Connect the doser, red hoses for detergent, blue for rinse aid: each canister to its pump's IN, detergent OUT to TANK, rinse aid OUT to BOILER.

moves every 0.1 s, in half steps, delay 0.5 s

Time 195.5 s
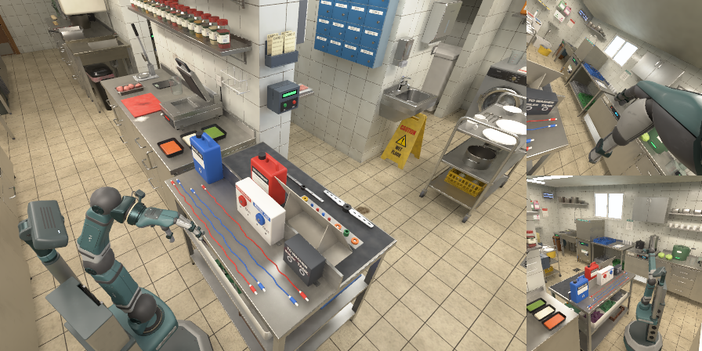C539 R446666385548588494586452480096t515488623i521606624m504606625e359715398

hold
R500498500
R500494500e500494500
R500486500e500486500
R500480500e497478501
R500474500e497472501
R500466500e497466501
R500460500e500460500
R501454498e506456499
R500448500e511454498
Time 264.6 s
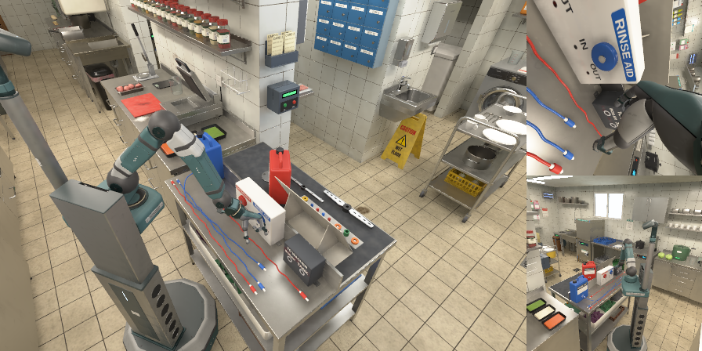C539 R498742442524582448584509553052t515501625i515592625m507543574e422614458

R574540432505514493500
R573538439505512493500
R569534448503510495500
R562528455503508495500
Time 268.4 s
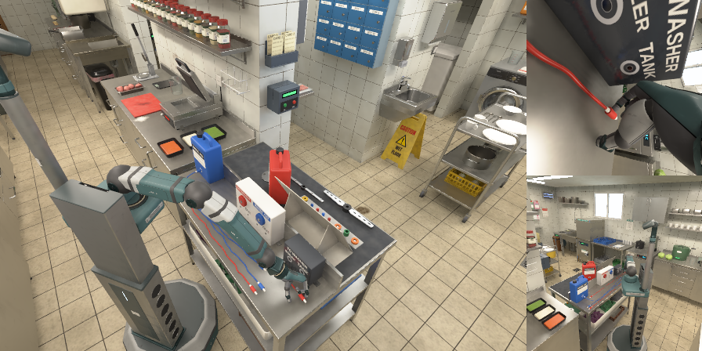C539 R540778397514585450597498524037t514508624i515577625m507543574e446671435

Rt501505500i500495500
Rt501505500i500495500
Rt501505500i500495500
Rt501505500i500495500
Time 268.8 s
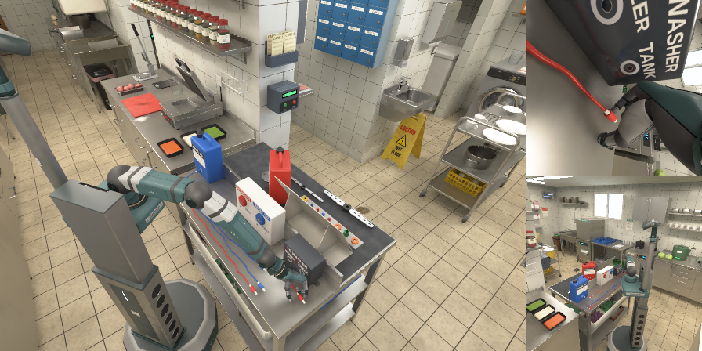C539 R540778397514585450597498524029t514513624i515572625m507543574e446671435

Rt501505500i500495500
Rt501505500i501495500
Rt501505500i501495500
Rt501505500i501495500
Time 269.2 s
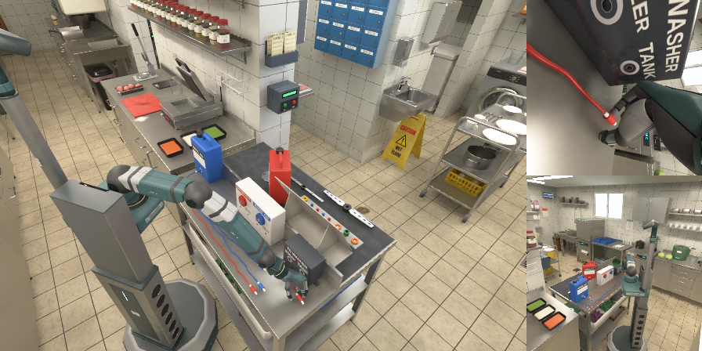C539 R540778397514585450597498524022t514517624i515566625m507543574e446671435

Rt501505500i500495500
Rt501505500i501494500
Rt501505500i501494500
Rt501504499i501495498
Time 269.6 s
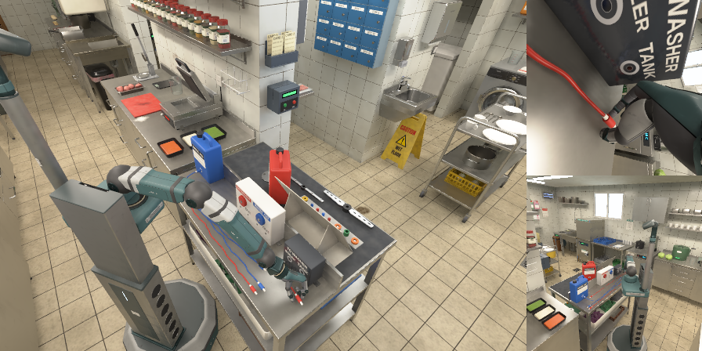C539 R540778397514585450597497524015t514522624i515560626m507543574e446671435

Rt501512497i502487495m500500498
Rt502520494i503481491m500500497
R500502500t503524492i504480490m500500497
Rt503528491i503479490m500500497
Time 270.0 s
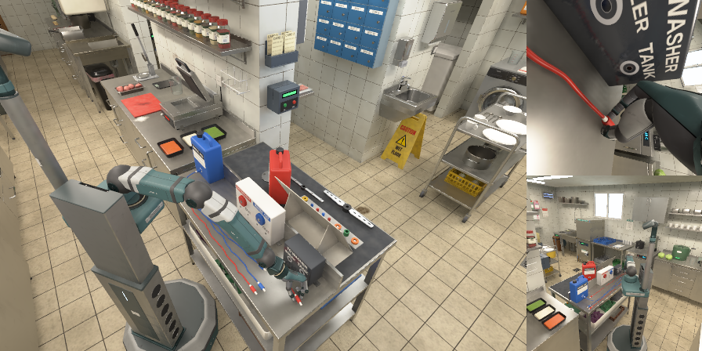C539 R541778397514585450597497524008t514527624i516556626m507543574e446671435

Rt503526492i502476489m500500497
Rt504525492m500500497
hold
Rm500500497
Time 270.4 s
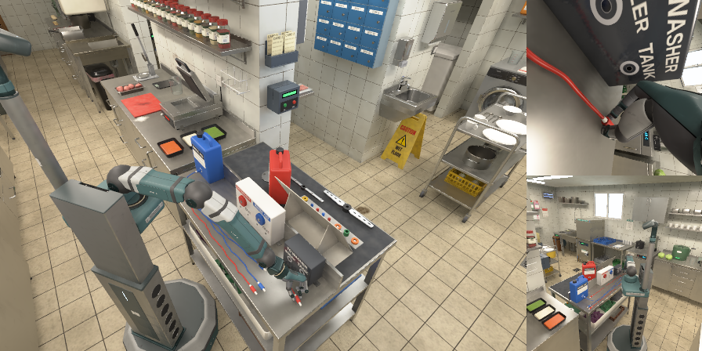C539 R541778397514585450597497524006t514527625i517552626m507543572e446671435

hold
hold
Rt505525492m500501497
hold
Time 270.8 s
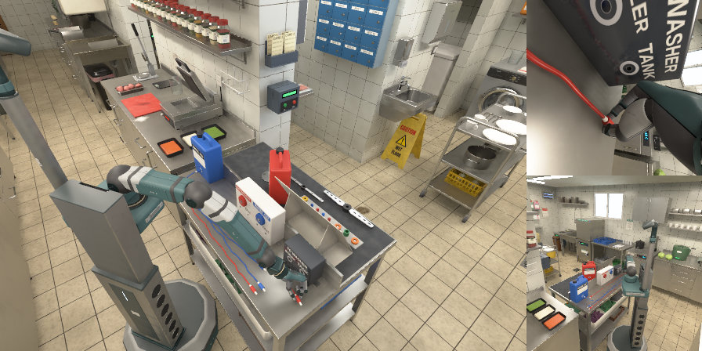C539 R540778397515585450597497524004t514529624i517553626m507543569e446671435

hold
hold
hold
hold
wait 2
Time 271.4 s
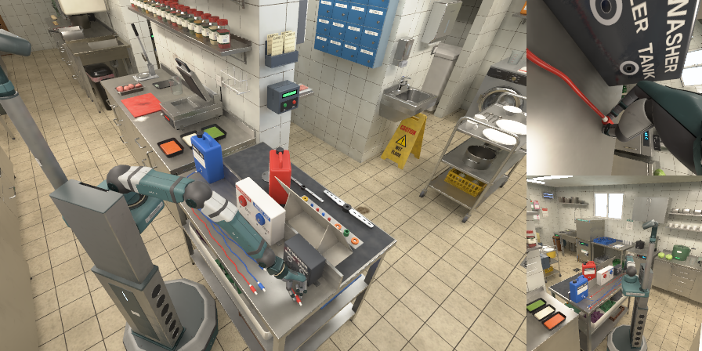C539 R541778397515585450597497524005t514529624i517553626m507544564e446671435

hold
R500498500
R500494500
R498484499t504522493i503479491m500501499
R497474498t504515496i502485494
R497462498498500499500t503512497i501488495
R498454499497498498500
R498444499497498498500
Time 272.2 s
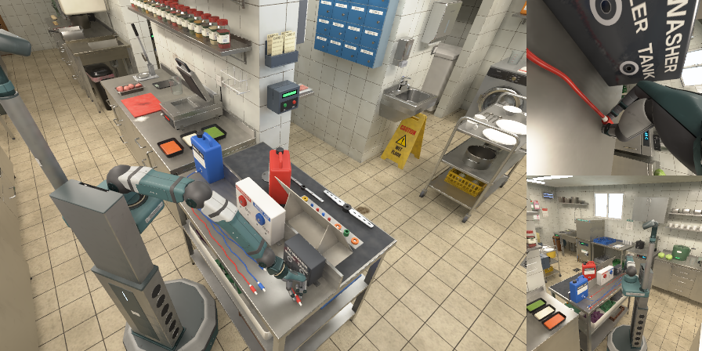C539 R540778397514585450597497524005t515529624i517553626m507544563e446671435

R496436499494496498500i502487496
R493428500492496497500
R493420500492496497500
R496408499491494496500
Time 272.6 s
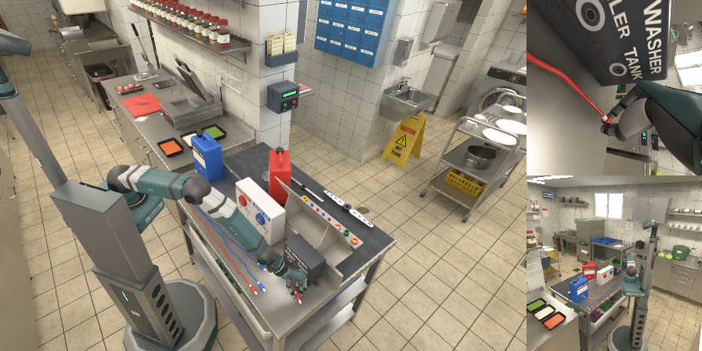C539 R540772397515585450597497524006t516528625i516554626m507545562e445666435

R496400499491494496500
R493394500489494495500
R492390502487492494500
R493390503485492494500
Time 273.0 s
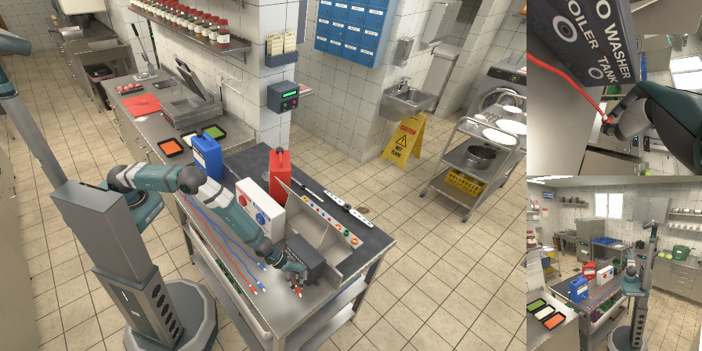C539 R539758397518582446596496527006t516528625i516554626m507545562e443655436

R494390501485492494500t500513497
R494390501486492493500
R493390503486492493500
R495390504485492494500
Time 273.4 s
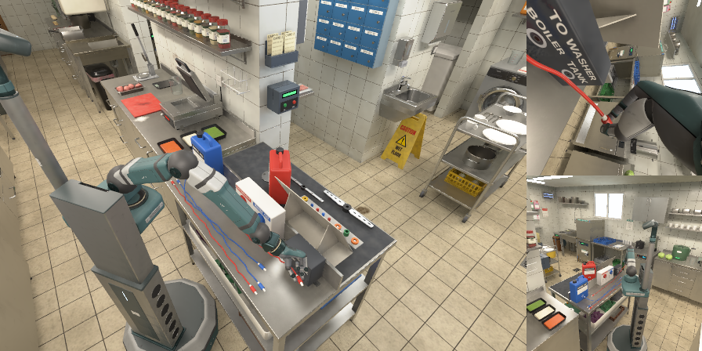C539 R538737397524577441595495532006t517528625i516553626m507545562e437640438

R495390504485492494500
R496390502486494493500
R496388502486494493500
R495390504487494494500
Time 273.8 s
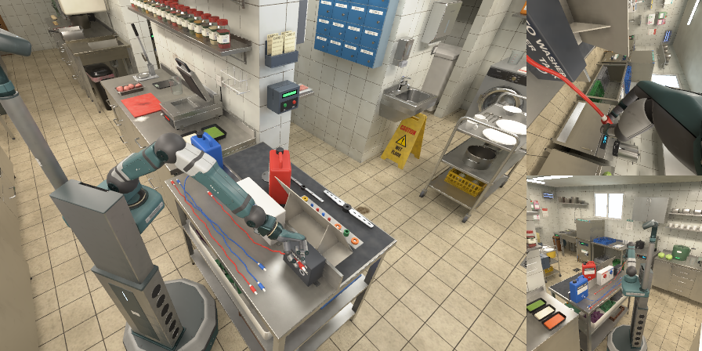C539 R537713398532569435592494538007t516528625i516553626m507545562e429626442

R494390505487496494500
R495390507488496492500t499514497
R495388507488496492500
R495390507488496492500
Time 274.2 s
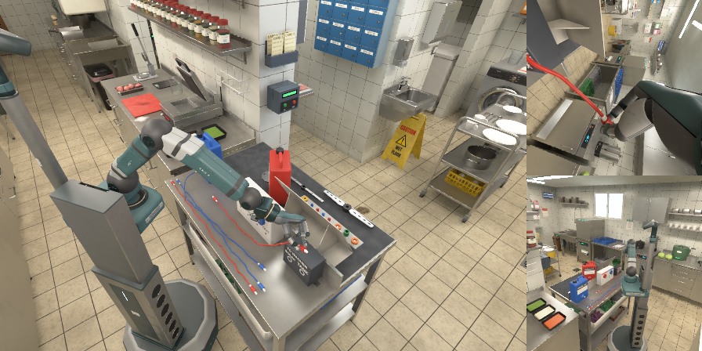C539 R537690398538560430590494544007t516528625i516553626m507545562e420615446

R495388507488496492500
R495388507490496493500
R497388508490496493500
R496392509490496493500t501516496i502486495
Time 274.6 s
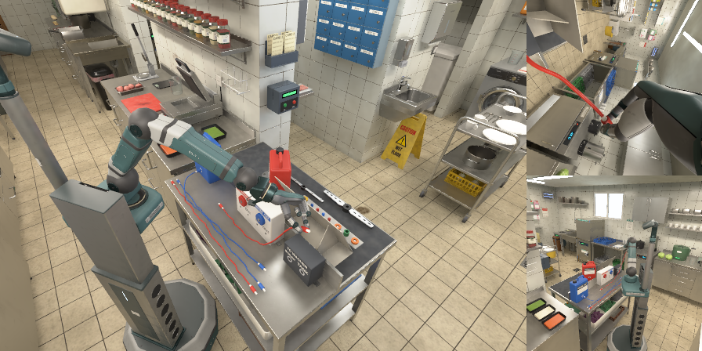C539 R536666399544551426588493548007t516528625i516553626m507545562e411608449

R496390509490496493500t502519494i503483493
R496390509490498493500t502521493i504481492
R497390508491498492500t502523492i504479491
R497390508491498492500t502524492i505476490
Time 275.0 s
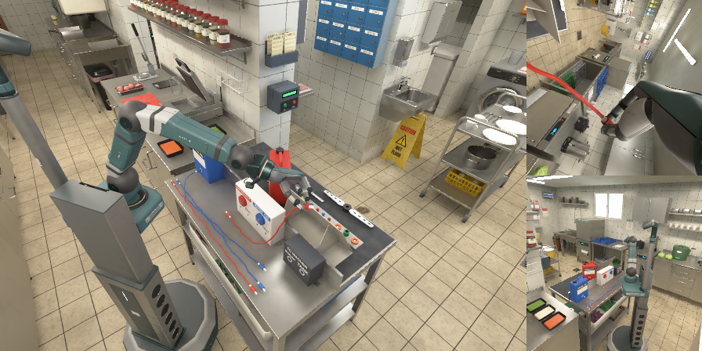C539 R535643401548543424586493551006t515528625i516553626m507545562e404603452

R495392507490498493500t502524492i505475489
R494396508490498493500
R497402508491498492500
R497408508493498493500
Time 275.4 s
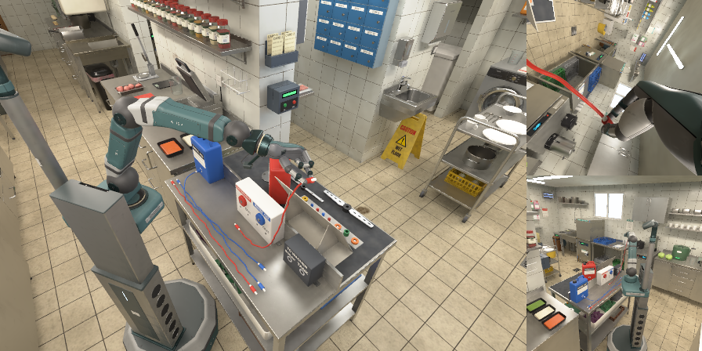C539 R535620403552535422584492553006t515529625i516554626m507545562e400601454

R498412506492498494500
R498420506493498495500
R498430506493498495500
R497440505495498494500
